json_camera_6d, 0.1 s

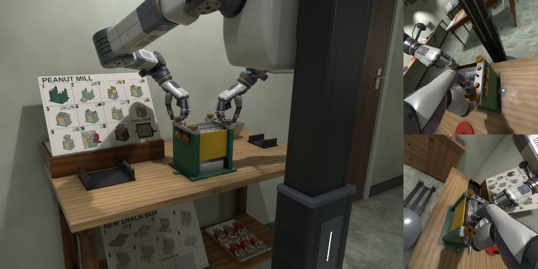R 102 -54 1213, -1 96 27, -97 5 -24, 20, tips 14 29 124, 24 63 125, 6 65 125, -10 42 56, -22 42 51. L -94 -66 1242, -1 96 28, -91 -13 40, 20, tips 16 -29 124, 24 -64 126, 6 -64 125, -10 -42 56, -22 -42 51. Base. Camera 1261, 1 -96 -28
{"right": {"position": [0.102, -0.054, 1.213], "rotation": [0.243, 0.269, -0.932, -0.970, 0.054, -0.237], "gripper": 0.020, "thumb": [0.014, 0.029, 0.124], "index": [0.024, 0.063, 0.125], "middle": [0.006, 0.065, 0.125], "ring": [-0.010, 0.042, 0.056], "little": [-0.022, 0.042, 0.051]}, "left": {"position": [-0.094, -0.066, 1.242], "rotation": [-0.421, 0.253, -0.871, -0.907, -0.127, 0.402], "gripper": 0.020, "thumb": [0.016, -0.029, 0.124], "index": [0.024, -0.064, 0.126], "middle": [0.006, -0.064, 0.125], "ring": [-0.010, -0.042, 0.056], "little": [-0.022, -0.042, 0.051]}, "base": [0.000, 0.000, 0.000]}

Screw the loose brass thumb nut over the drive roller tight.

{"right": {"position": [0.101, -0.054, 1.212], "rotation": [-0.241, 0.262, -0.935, -0.970, -0.080, 0.228], "gripper": 0.005, "thumb": [0.017, 0.047, 0.118], "index": [0.022, 0.055, 0.122], "middle": [0.006, 0.056, 0.121], "ring": [-0.010, 0.043, 0.055], "little": [-0.021, 0.042, 0.051]}, "left": {"position": [-0.095, -0.066, 1.242], "rotation": [-0.787, 0.158, -0.596, -0.617, -0.231, 0.753], "gripper": 0.006, "thumb": [0.017, -0.047, 0.118], "index": [0.022, -0.053, 0.123], "middle": [0.006, -0.056, 0.122], "ring": [-0.010, -0.042, 0.056], "little": [-0.021, -0.041, 0.052]}, "base": [0.000, 0.000, 0.000]}
